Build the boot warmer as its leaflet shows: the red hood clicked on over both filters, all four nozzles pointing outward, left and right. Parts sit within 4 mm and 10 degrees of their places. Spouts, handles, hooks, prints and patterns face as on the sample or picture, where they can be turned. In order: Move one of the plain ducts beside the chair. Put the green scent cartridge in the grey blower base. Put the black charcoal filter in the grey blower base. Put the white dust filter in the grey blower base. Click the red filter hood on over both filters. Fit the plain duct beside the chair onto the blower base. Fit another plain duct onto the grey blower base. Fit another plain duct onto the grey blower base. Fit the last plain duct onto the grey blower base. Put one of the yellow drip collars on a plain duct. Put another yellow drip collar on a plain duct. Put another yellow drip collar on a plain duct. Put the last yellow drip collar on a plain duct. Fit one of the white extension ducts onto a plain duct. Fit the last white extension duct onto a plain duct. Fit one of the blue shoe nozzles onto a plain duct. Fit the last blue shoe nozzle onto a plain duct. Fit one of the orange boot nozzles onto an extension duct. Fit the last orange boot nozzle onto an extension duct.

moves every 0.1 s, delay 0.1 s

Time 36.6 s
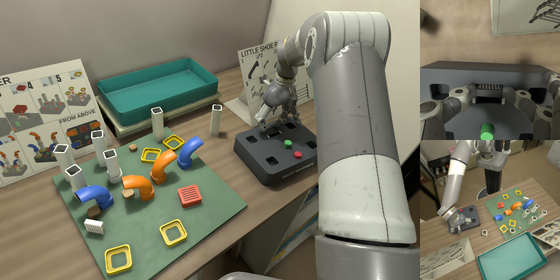C543 R566650437501600500587499549040t500466675i530595676m500530678r470606672e554538349

Rt500504499m500493498r500501499
Rt500501500m500499500r500501500
Rt500499500m500501500
R500499500t500497500m500503500r500501499
R500494500t500496500m500504500
R500487499t500494500i500507497m500507500r500504498
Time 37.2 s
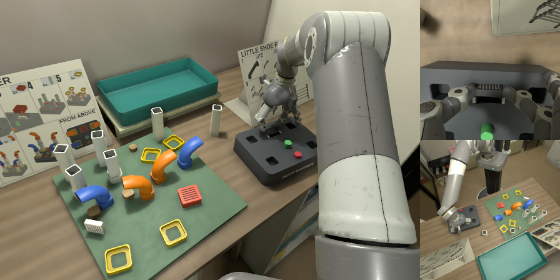C543 R566649437501600500587499549046t500463676i530595676m500533678r470606671e554538348

R497479497t500496500i500517491m500505500r500512492
R491474494500501500500t500498500i500521487r500513491
R480475486500502500500i500518487
R469480478500503500500i500514489r500507494
R461485472499504500500
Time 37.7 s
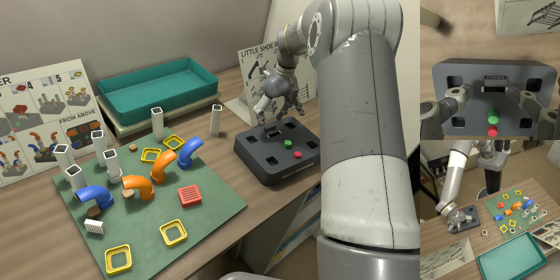C543 R558637431501600501588499547054t500460676i530619662m500538678r470618663e549527341

R459489470499505500500i500506495r500505496
R458492470499505500500r500505496e483476477
R457493470500506500500r500505496
R457494470500506500500r500503497
R457496469499506501500
